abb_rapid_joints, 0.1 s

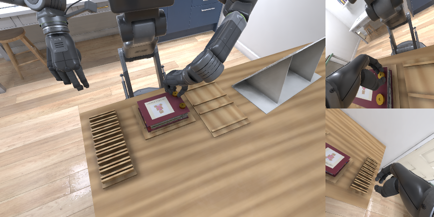R joints 95 75 -95 128 -121 67 -121, 422 -289 197, 0 0 -100, 100 1 0, 10, tips 15 34 124, 24 59 125, 7 59 125, -10 40 66, -22 39 60. L joints 78 13 -94 63 119 -86 -104, 433 18 60, -1 -1 -100, 86 51 -2, 15, tips 16 -32 123, 24 -61 124, 5 -63 125, -10 -42 56, -22 -42 51. Torso joints 324. Base. Camera 863 -176 556, -59 19 -79, 31 95 0
T_ROB_R: MoveAbsJ [94.9,75.1,-94.8,128.4,-121.3,67.3,-120.5], vmax, fine, tool0;
T_ROB_R: g_MoveTo 10.1;
T_ROB_R: Set_thumb [15.3,34.2,124.4];
T_ROB_R: Set_index [24.2,59.1,125.4];
T_ROB_R: Set_middle [6.8,59.4,125.2];
T_ROB_R: Set_ring [-10.0,40.3,66.2];
T_ROB_R: Set_little [-21.7,39.3,59.6];
T_ROB_L: MoveAbsJ [77.8,13.2,-93.8,62.7,119.1,-85.6,-104.5], vmax, fine, tool0;
T_ROB_L: g_MoveTo 14.9;
T_ROB_L: Set_thumb [16.5,-32.1,123.2];
T_ROB_L: Set_index [23.6,-61.2,124.4];
T_ROB_L: Set_middle [5.5,-62.8,124.9];
T_ROB_L: Set_ring [-9.8,-42.4,55.8];
T_ROB_L: Set_little [-22.1,-41.8,50.6];
Set_torso [323.7];
Set_base [0.0,0.0,0.0];

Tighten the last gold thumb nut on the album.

T_ROB_R: MoveAbsJ [94.9,75.2,-94.8,128.5,-121.2,67.2,-120.5], vmax, fine, tool0;
T_ROB_R: g_MoveTo 9.8;
T_ROB_R: Set_thumb [15.9,34.5,124.5];
T_ROB_R: Set_middle [7.1,60.0,125.0];
T_ROB_R: Set_ring [-10.0,39.9,66.0];
T_ROB_R: Set_little [-21.3,38.5,58.8];
T_ROB_L: MoveAbsJ [78.7,4.4,-95.8,53.0,115.8,-98.9,-123.8], vmax, fine, tool0;
T_ROB_L: g_MoveTo 0.3;
T_ROB_L: Set_thumb [14.5,-52.0,116.3];
T_ROB_L: Set_index [22.3,-54.1,121.7];
T_ROB_L: Set_middle [5.5,-52.8,120.8];
T_ROB_L: Set_ring [-10.8,-43.3,55.8];
T_ROB_L: Set_little [-21.7,-41.6,50.9];
Set_base [-0.1,0.0,0.0];
